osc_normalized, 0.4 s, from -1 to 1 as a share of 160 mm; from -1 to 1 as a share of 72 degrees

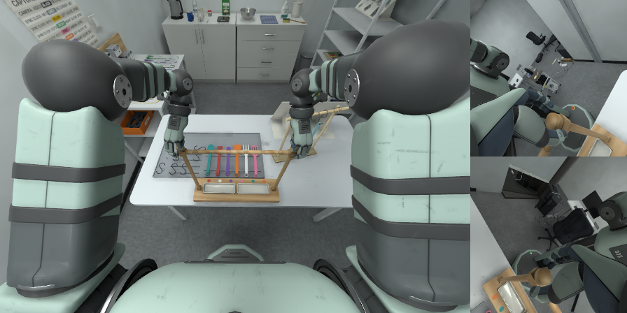R 456 -205 389, 16 4 -99, -97 -18 -16, 43, tips 13 11 105, 20 67 106, 5 67 106, -8 34 55. L 458 194 387, 1 3 -100, 97 -23 0, 42, tips 12 -12 105, 20 -67 105, 5 -67 105, -8 -34 55. Base. Head 0 55. Camera 128 0 807, 57 0 -82, 0 -100 0

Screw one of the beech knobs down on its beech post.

[0.000, 0.000, 0.000, 0.000, 0.000, 0.000, -0.02, 0.000, 0.013, 0.000, 0.000, -0.012, 0.000, 0.000, -0.019, 0.000, 0.000, 0.000, 0.000, 0.001, 0.005, 0.000, 0.000, -0.006, 0.014, -0.07, 0.000, 0.000, 0.000, 0.000, 0.000, 0.000, 0.000, 0.000, 0.000, 0.000, 0.000, 0.000, 0.000, 0.000, 0.000, 0.000, 0.000]
